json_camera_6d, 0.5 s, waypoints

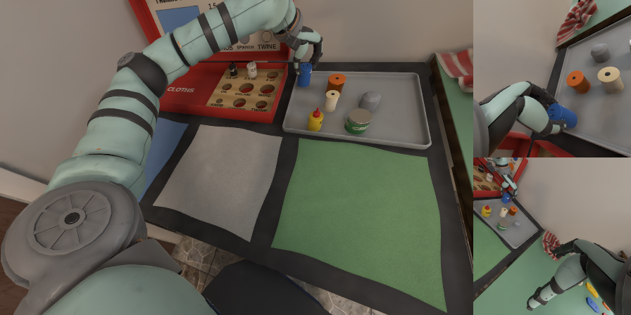R 369 -22 59, 20 53 83, 33 -83 45, 81, tips 13 -10 103, 18 89 104, 3 90 105. L 187 -243 492, 20 53 83, -86 49 -10, 28, tips 13 -18 104, 18 -58 105, 3 -59 105. Base. Head 38 42. Camera 384, -20 -53 -83
{"right": {"position": [0.369, -0.022, 0.059], "rotation": [-0.922, -0.180, 0.343, 0.329, -0.832, 0.447], "gripper": 0.081, "thumb": [0.013, -0.010, 0.103], "index": [0.018, 0.089, 0.104], "middle": [0.003, 0.090, 0.105]}, "left": {"position": [0.187, -0.243, 0.492], "rotation": [0.462, 0.692, -0.555, -0.864, 0.494, -0.103], "gripper": 0.028, "thumb": [0.013, -0.018, 0.104], "index": [0.018, -0.058, 0.105], "middle": [0.003, -0.059, 0.105]}, "base": [0.000, 0.000, 0.000], "head": [0.662, 0.734]}

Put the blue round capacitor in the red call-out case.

{"right": {"position": [0.369, -0.022, 0.059], "rotation": [-0.922, -0.181, 0.343, 0.329, -0.832, 0.447], "gripper": 0.081, "thumb": [0.013, -0.010, 0.103], "index": [0.018, 0.089, 0.104], "middle": [0.003, 0.090, 0.105]}, "left": {"position": [0.152, -0.283, 0.463], "rotation": [0.462, 0.692, -0.555, -0.864, 0.494, -0.103], "gripper": 0.013, "thumb": [0.014, -0.035, 0.100], "index": [0.018, -0.047, 0.102], "middle": [0.003, -0.052, 0.103]}, "base": [0.000, 0.000, 0.000], "head": [0.664, 0.731]}
